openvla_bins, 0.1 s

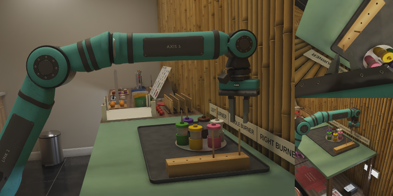R 282 63 817, 6 99 15, -83 -4 56, 27. Base. Camera 1168, -6 -99 -15

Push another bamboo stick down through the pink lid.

128 131 129 128 128 128 63 128 128 128
